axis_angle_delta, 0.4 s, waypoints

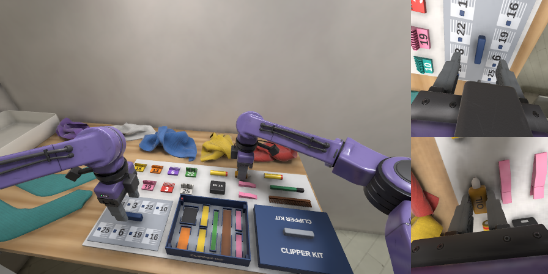R 583 -167 25, 0 0 -100, -98 20 0, 25. L 438 188 81, 0 0 -100, -98 19 0, 60. Base. Camera 137 -6 522, 80 -5 -59, -6 -100 0

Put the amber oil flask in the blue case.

right position: -0.1 0.0 2.5; rotation: 0.08 -0.02 1.00 0.3; gripper: 2.1
left position: 0.0 0.0 0.0
base: 0.0 0.0 0.0
